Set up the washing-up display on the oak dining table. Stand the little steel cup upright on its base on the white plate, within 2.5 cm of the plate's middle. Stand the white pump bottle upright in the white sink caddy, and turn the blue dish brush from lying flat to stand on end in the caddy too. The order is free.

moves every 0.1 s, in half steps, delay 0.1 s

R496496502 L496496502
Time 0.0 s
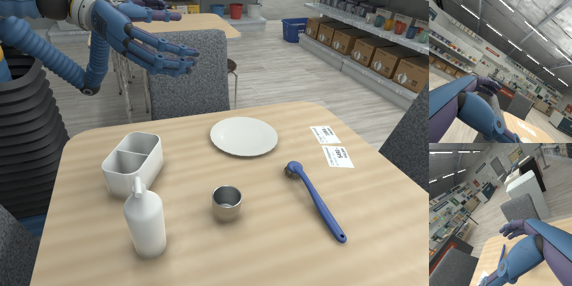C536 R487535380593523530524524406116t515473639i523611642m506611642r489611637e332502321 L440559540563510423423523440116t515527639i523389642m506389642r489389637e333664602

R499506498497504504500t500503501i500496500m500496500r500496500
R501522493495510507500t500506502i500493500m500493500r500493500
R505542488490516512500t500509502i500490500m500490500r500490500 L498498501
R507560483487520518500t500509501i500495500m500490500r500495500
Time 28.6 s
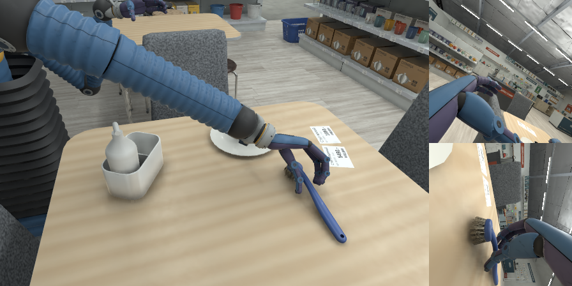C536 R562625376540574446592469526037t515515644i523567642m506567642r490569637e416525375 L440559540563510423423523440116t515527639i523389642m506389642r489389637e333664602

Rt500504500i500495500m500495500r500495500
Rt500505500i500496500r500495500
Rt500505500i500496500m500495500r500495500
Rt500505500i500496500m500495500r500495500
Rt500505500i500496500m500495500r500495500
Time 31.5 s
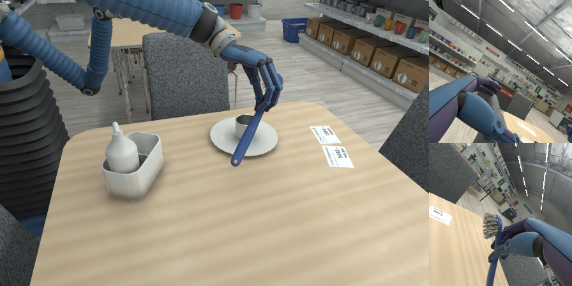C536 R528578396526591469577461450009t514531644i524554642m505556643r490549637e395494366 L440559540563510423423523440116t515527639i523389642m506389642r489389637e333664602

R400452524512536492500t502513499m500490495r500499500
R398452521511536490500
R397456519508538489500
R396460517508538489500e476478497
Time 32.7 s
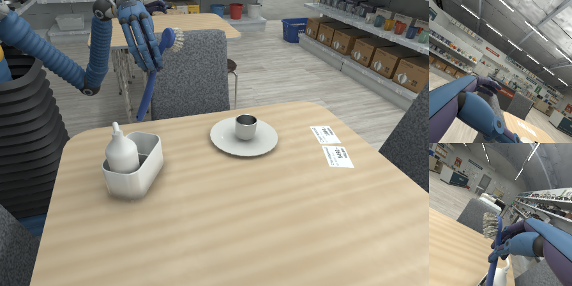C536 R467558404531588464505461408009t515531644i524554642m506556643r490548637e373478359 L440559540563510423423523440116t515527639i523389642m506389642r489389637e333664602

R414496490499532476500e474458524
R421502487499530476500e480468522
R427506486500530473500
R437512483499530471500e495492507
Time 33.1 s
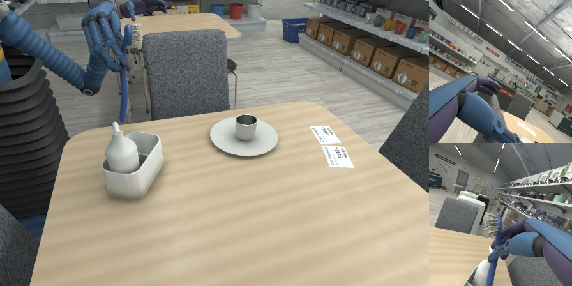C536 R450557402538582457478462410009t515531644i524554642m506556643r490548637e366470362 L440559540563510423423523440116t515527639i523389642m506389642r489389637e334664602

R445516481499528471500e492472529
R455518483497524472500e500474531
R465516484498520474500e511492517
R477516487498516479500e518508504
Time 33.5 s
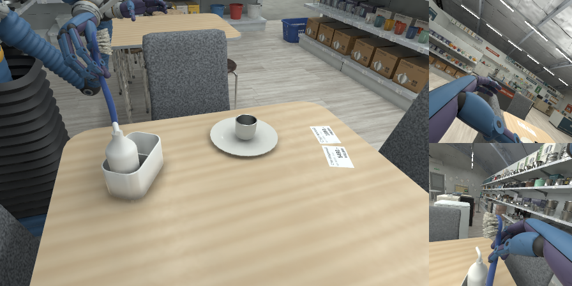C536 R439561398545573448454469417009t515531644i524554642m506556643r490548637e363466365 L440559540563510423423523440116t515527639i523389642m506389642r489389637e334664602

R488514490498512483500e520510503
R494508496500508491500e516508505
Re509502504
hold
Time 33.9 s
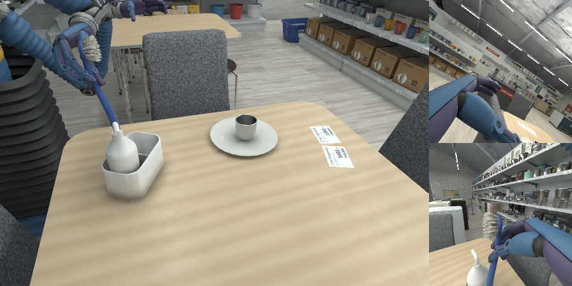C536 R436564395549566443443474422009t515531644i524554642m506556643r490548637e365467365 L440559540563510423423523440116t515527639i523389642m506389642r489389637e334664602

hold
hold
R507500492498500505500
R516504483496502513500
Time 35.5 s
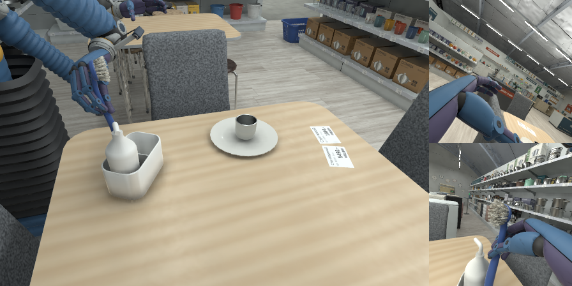C536 R441580389534572440446463424004t520536645i522554642m506556643r490548637e377474368 L440559540563510423423523440116t515527639i523389642m506389642r489389637e334664602

R500550496504500503500t496510498i499490496m499492497
R500540496
R500530496502498504500
R499524498
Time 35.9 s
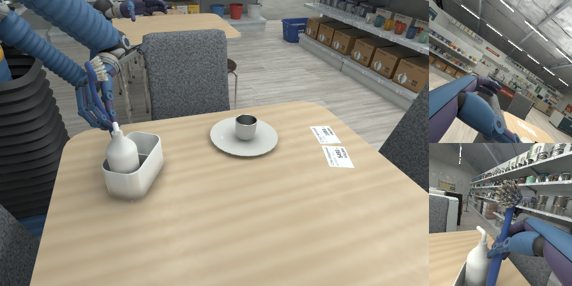C536 R442589389533574441447463424003t521537644i522555641m506555643r490548637e382478368 L440559540563510423423523440116t515527639i523389642m506389642r489389637e334664602

hold
hold
hold
hold
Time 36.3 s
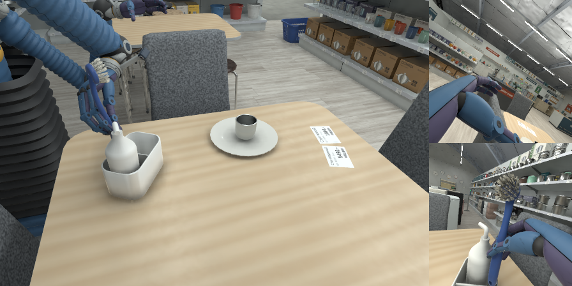C536 R443591389533575442448463423004t522536644i523556642m506555643r490548637e383479368 L440559540563510423423523440116t515527639i523389642m506389642r489389637e334664602

hold
R490490503
R483472506
R479450511t495510499r500498499
R480434513500496504500t498511499i499491497r500496498
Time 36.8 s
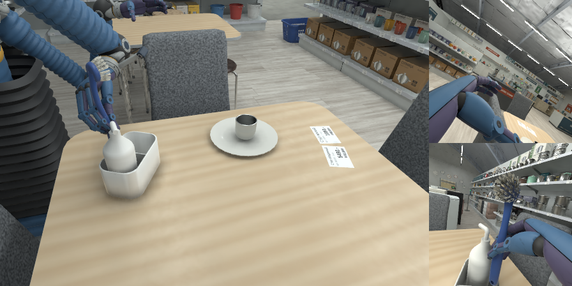C536 R441589389532575442448463423005t519535644i523555642m505556643r489550638e382478367 L440559540563510423423523440116t515527639i523389642m506389642r489389637e334664602

R489428513501488515500
R500430509503480523500e456476484
R513434504503474528500t500511499
R522438500503472528500
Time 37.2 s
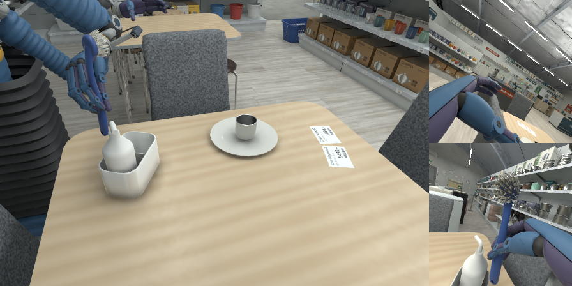C536 R439576391530578446458460419005t519535644i523555642m505556643r489549638e372471365 L440559540563510423423523440116t515527639i523389642m506389642r489389637e334664602

R529442496502470526500
R533446494502468526500
R537452490501468524500
R543458487502468521500
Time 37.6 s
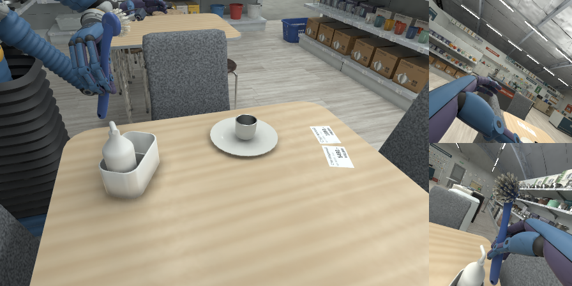C536 R445565391524585454485456411005t520535645i523555642m505555643r489549637e363468361 L440559540563510423423523440116t515527639i523389642m506389642r489389637e334664602

R547466482501468520500
R550470479499466521500t500511499r501498499
R551478476498464519500
R552484473498464517500
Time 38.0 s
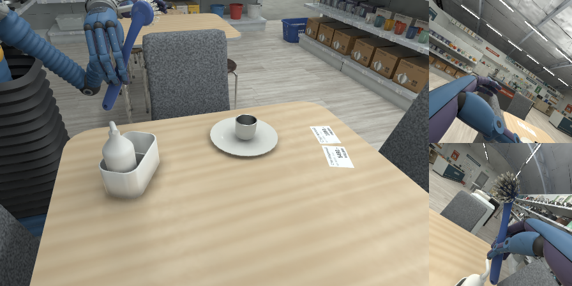C536 R455559387519589459513457411005t520535645i523555642m505555643r489548637e357468357 L440559540563510423423523440116t515527639i523389642m506389642r489389637e334664602

R554492470498464517500
R556498469497464515500
R557504466496464513500
R557508466494464514500t501511498i498490496r500499500
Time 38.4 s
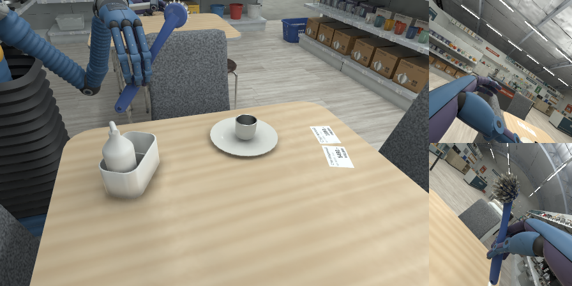C536 R467557381517591463541459418005t521535645i523555642m505555643r490548637e355471352 L440559540563510423423523440116t515527639i523389642m506389642r489389637e334664602

R556514464494464514500
R557520462493464513500
R556528460492464511500
R555532458490464512500e518542475
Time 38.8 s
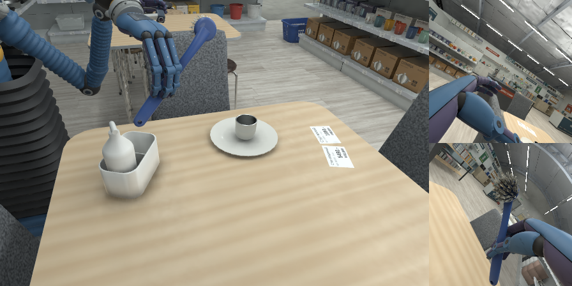C536 R479561373516591463564462434005t522535644i523555642m505555643r490548637e355476348 L440559540563510423423523440116t515527639i523389642m506389642r489389637e333664602

R555536458489464513500
R553540459489464513500
R550546458486464512500
R550550456485466510500
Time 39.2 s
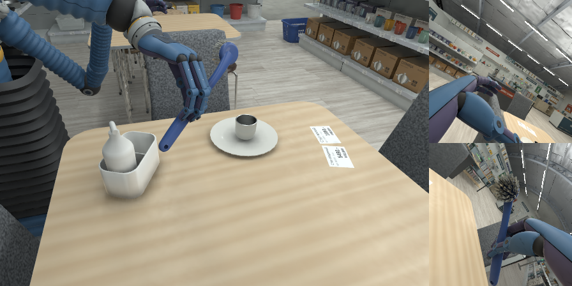C536 R491568364516590460583465456005t522535644i523555642m505555643r490548637e358483343 L440559540563510423423523440116t515527639i523389642m506389642r489389637e334664602

R548554457485466510500
R546558458483466511500
R543564457481468512500
R542566458481468512500
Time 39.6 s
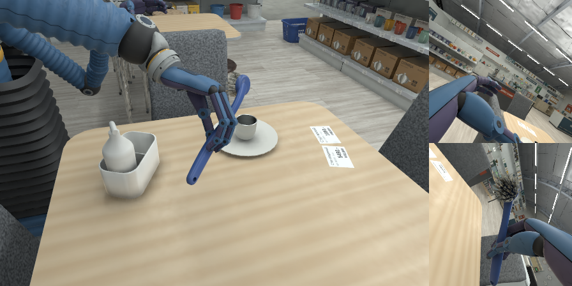C536 R502580355519586453593469482005t522535644i523555642m505555643r490548637e363489342 L440559540563510423423523440116t515527639i523389642m506389642r489389637e334664602

R538568460480470513500
R534570460478470514500
R530572462478472514500
R526574464477472512500
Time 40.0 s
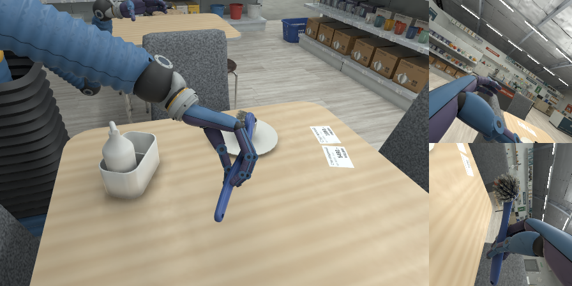C536 R510594345521580445597479507005t522535644i523555642m505555643r490548637e372494344 L440559540563510423423523440116t515527639i523389642m506389642r489389637e334664602

R522574468475474513500
R517572471474474516500
R512562476476476515500
R507554483477480512500
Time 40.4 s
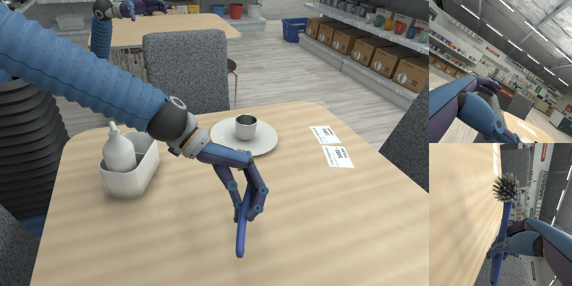C536 R516610338525572435596492528005t522535644i523555642m505555643r490548637e381500347 L440559540563510423423523440116t515527639i523389642m506389642r489389637e334664602

R502538490480486510500
R498524496486490507500
R497508499493494504500
hold
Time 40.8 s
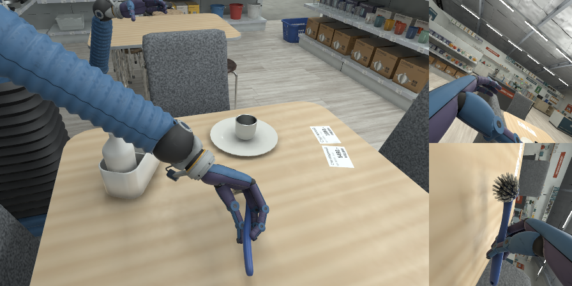C536 R517619334527564428592505539005t522535644i523555642m505555643r490548637e387503351 L440559540563510423423523440116t515527639i523389642m506389642r489389637e334664602

hold
hold
R498508501501500502500
R498520501500500504500
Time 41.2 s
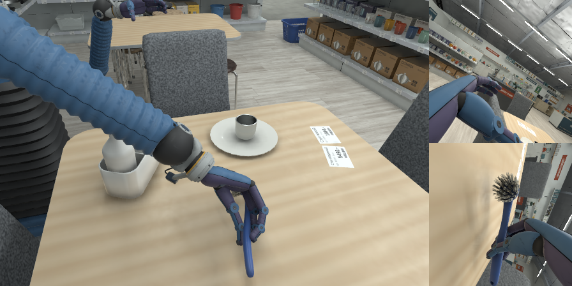C536 R517620334527564428592506540005t522535644i523555642m505555643r490548637e388503351 L440559540563510423423523440116t515527639i523389642m506389642r489389637e334664602

R498524501500500504500
R499518503500500504500
R496514502500500504500
R497508504
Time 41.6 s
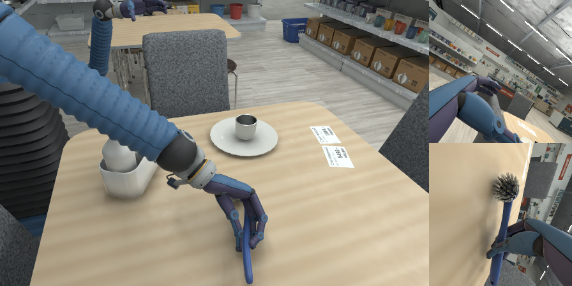C536 R517626334525565428591509540005t522535644i523555642m505555643r490548637e391505353 L440559540563510423423523440116t515527639i523389642m506389642r489389637e334664602

R498502501
hold
hold
hold
R496496502498500501500t500506500i499495498m500496498r499500500
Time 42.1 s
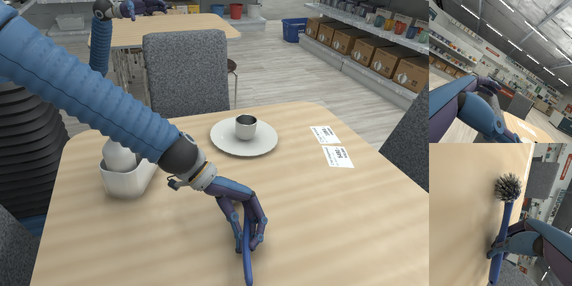C536 R517627334524565428591510540005t522535644i523555642m506555643r490548638e392505354 L440559540563510423423523440116t515527639i523389642m506389642r489389637e334664602

Rt501500500i500499500m500499500r500499500
Rt500499500i500501500m500501500r500501500
Rt500499500
R498494501t499499500i500501499m500501499r500502500
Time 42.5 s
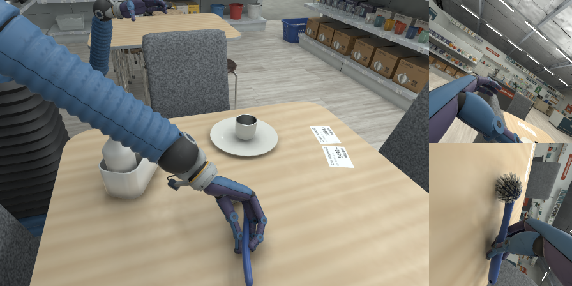C536 R517627334524565428591510540009t523533644i523557643m506557644r490549638e392505354 L440559540563510423423523440116t515527639i523389642m506389642r489389637e334664602

Rm500501499r500502500
Rt499495500i500504499m500505499r500505500
Rt496487500i500508500m500508499r500510500
Rt494483500i500513500m500509499r500513500
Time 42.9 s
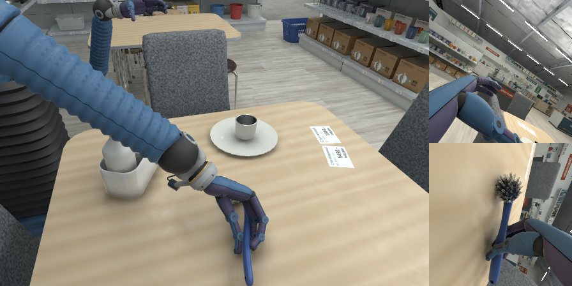C536 R517627334524565428591511540015t522530645i523560642m506560643r490553638e392505354 L440559540563510423423523440116t515527639i523389642m506389642r489389637e334664602

Rt495486500i500511500m500509500r500514500
Rt497490499i500508500m500508500r500511500
Ri500503500m500505500r500509500
Ri500500501r500505500
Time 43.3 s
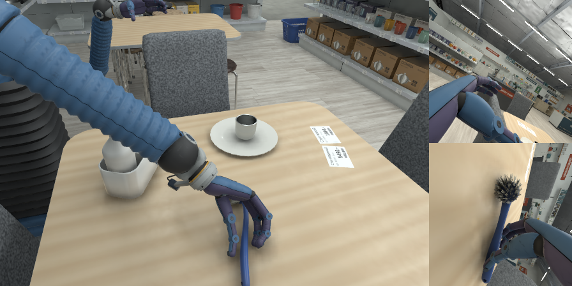C536 R517627334524565428591511540044t516513644i523573642m506571642r489569638e392505354 L440559540563510423423523440116t515527639i523389642m506389642r489389637e334664602

Rt499498500i500499500
R498484501
R498466501500502500500
R500452513504508498500
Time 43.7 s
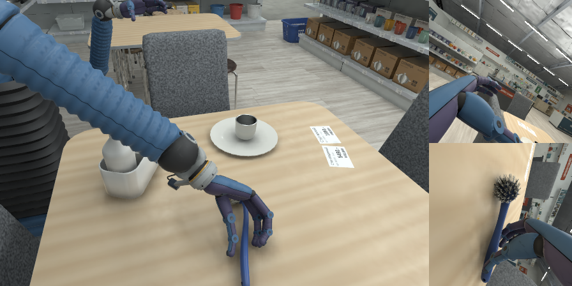C536 R517626334524565428591510540046t515511644i523572642m506572642r489573638e392505355 L440559540563510423423523440116t515527639i523389642m506389642r489389637e334664602

R504448534508516498500e515472537
R509452552512524496500e517486529
R510462563513528495500e521496527
R510474563513528495500e524504526
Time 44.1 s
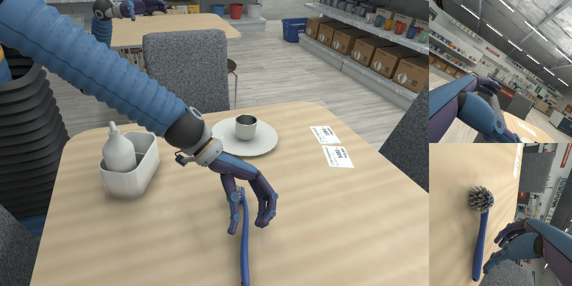C536 R518617342516569430596506528047t515511644i523572642m506572642r489573638e393498360 L440559540563510423423523440116t515527639i523389642m506389642r489389637e333664602

R509482556511524495500e523518513
R506490542509520495500e517524502
R501500524507516496500e518524504
R501500511505512497500
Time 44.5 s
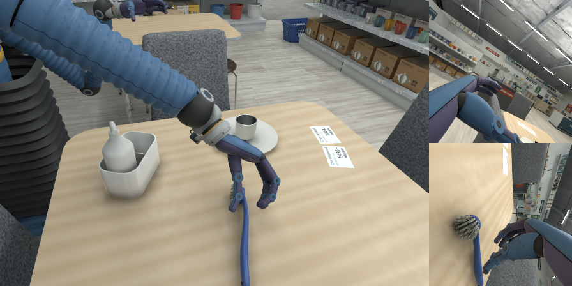C536 R520615352507574433599502512047t515511644i523572642m506572642r489573638e395500362 L440559540563510423423523440116t515527639i523389642m506389642r489389637e334664602

hold
R499494503
R496494502
hold
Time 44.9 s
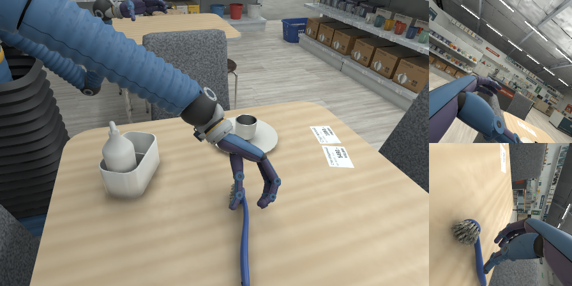C536 R520615353505575434600501508047t515511644i523572642m506572642r489573638e396501362 L440559540563510423423523440116t515527639i523389642m506389642r489389637e334664602

hold
hold
hold
R497494499
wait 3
R496514497t500503500i500497500m500496500r500496500
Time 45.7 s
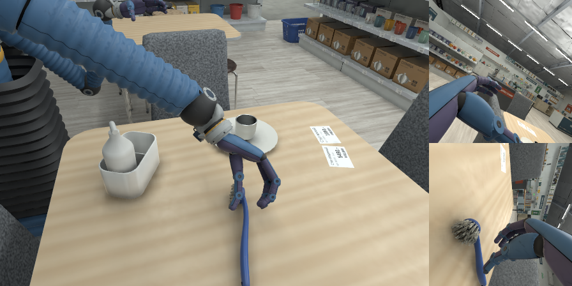C536 R520615353505575434600501508047t515511644i523572642m506572642r489573638e396501362 L440559540563510423423523440116t515527639i523389642m506389642r489389637e334664602

R495532496t500502500i500499500m500499500
R495542494t500507501i500496499m500498499
R495536496t500502500i500498500m500498500
R495528498t500504501i500498500m500498500
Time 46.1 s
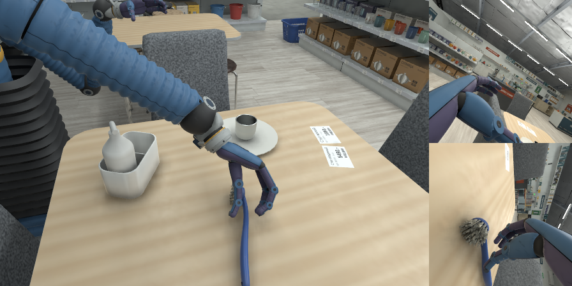C536 R520622352505575434600501508042t515514644i523570642m506570642r489569638e398504362 L440559540563510423423523440116t515527639i523389642m506389642r489389637e334665602

R496520500501500497500t500509500i500495499m500497499
R496508502t500500499i500500501m501500500
Rt500497499i500501500
Ri500502501m500500501
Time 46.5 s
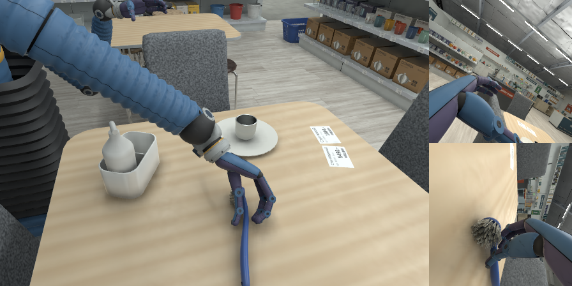C536 R519627351506575435600500508031t515521645i523566641m506568641r489569638e399507361 L440559540563510423423523440116t515527639i523389642m506389642r489389637e334664602

hold
hold
Rt500504500i500497500m500497500r500496500
Rt500505500i500494500m500495500r500495500
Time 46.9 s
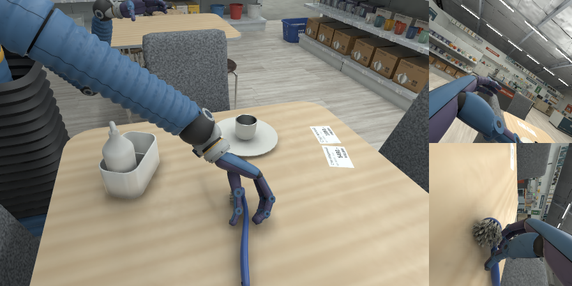C536 R519627351506575435600500508036t515516644i523568642m506568642r489569638e399507361 L440559540563510423423523440116t515527639i523389642m506389642r489389637e334664602

Rt500505500m500495500r500494500
Rt500505500i500494500m500495500r500495500
Rt500505500i500494500m500495500r500495500
Rt500505500i500494500m500495500r500494500
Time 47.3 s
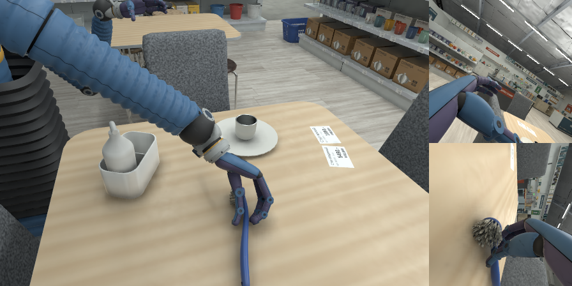C536 R519627351506575435600500508023t515523644i523560642m506561642r490562638e399507361 L440559540563510423423523440116t515527639i523389642m506389642r489389637e334664602

Rt500505500i500494500m500495500r500494500
Rt500504500i500494500m500495500r500494500
Rt500504500i500494500m500495500r500494500
Rt500499500i500499499m500495500r500494500
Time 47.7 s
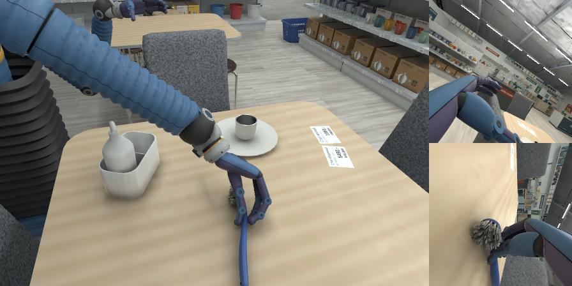C536 R519627351506575435600500508012t515527644i523554643m506555642r490554638e399507361 L440559540563510423423523440116t515527639i523389642m506389642r489389637e334664602

Rm500495500r500494500
Rm500495500r500495500
Rt500506500i499495499m500500499
Rt500514500i499491498m500499498
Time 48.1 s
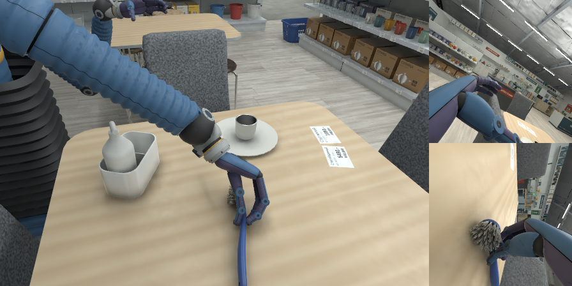C536 R519627351506575435600500508011t515526644i523553642m506550643r490547638e399507361 L440559540563510423423523440116t515527639i523389642m506389642r489389637e334664602

Ri499492498
Rm500498499
R498482501i498492497m500497499
R498458501t502511499
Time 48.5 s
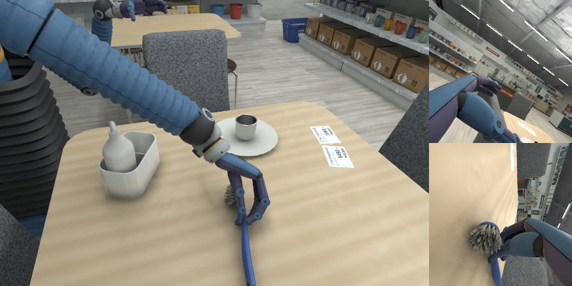C536 R519627351506575435600500508008t514529645i524552643m506552642r490546638e399507361 L440559540563510423423523440116t515527639i523389642m506389642r489389637e334664602

R498432505502502499500t503511499i498491496
R498412510507506492500t503512499e478470493
R495402521513512486500t503513499m500497498e469472484
R491400530518520482500t502515500i498490496e466472482
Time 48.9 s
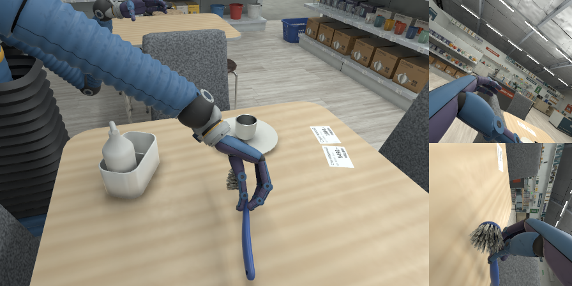C536 R520613352507577437600496505008t515529644i524552643m506551642r490546638e395501360 L440559540563510423423523440116t515527639i523389642m506389642r489389637e334664602

R485400541519522481500t502516499i497489495m500496498
R482396548520524478500
R475398551519524481500t503515499
R468400552518526482500
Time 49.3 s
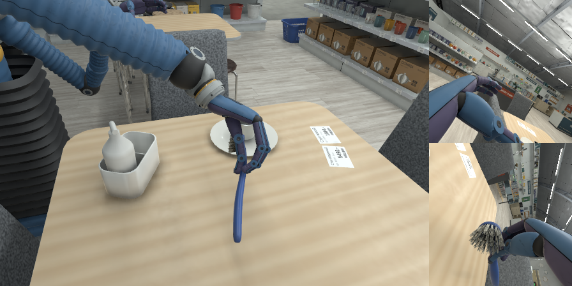C536 R517594362509585447598482488007t514529644i523552643m506551642r490546638e386494356 L440559540563510423423523440116t515527639i523389642m506389642r489389637e333664602

R465402554518526482500
R460406554517528485500
R454408555517528485500e474468507
R450410555514530484500e475468508
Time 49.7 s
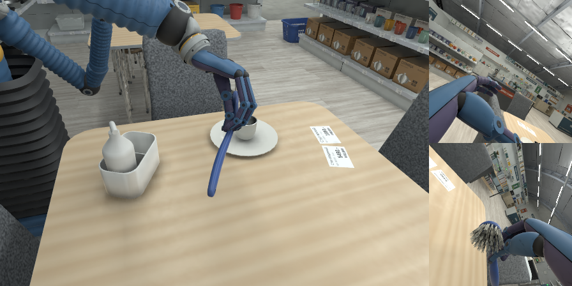C536 R510575373511589457590473467007t515529644i523552643m506551641r490546638e378485356 L440559540563510423423523440116t515527639i523389642m506389642r489389637e333664602

R444414553514532484500e476466515
R442418554512532485500m500497499e480480506
R437426553512532485500e486496494
R434434547511534486500e487488500
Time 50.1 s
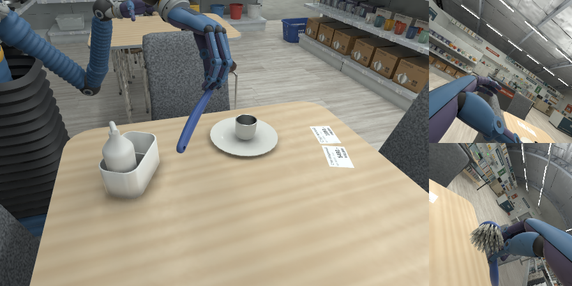C536 R499558385514592463577467445007t515529644i523552643m506551642r490546638e371479356 L440559540563510423423523440116t515527639i523389642m506389642r489389637e334664602

R432438546511534486500e486472516
R429446546508534485500e489472519
R427454542505534484500e498498501
R426462536505534484500e501504497
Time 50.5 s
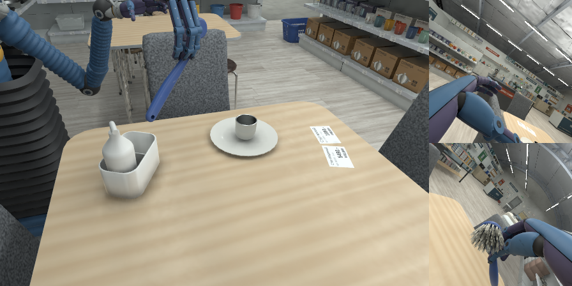C536 R485547394517593466557463426007t515529644i523552643m506551642r490546638e366475357 L440559540563510423423523440116t515527639i523389642m506389642r489389637e333664602

R428472530504534482500e498494505
R426476527503534480500e490474521
R425486525503534480500e486464530
R425494521503532480500
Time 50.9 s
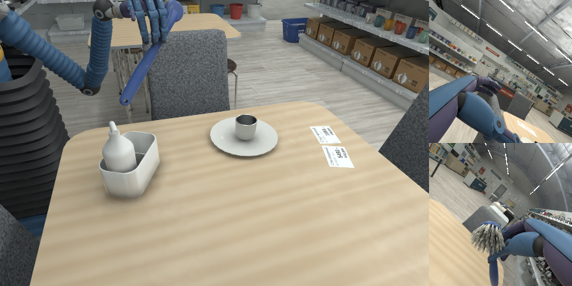C536 R470542400522591465532459414007t515529644i523552643m506551642r490546638e363473357 L440559540563510423423523440116t515527639i523389642m506389642r489389637e334664602

R427502515501532479500
R429510510502530477500
R432518503501530475500
R435524500501528475500t504516499i498488494m499498499
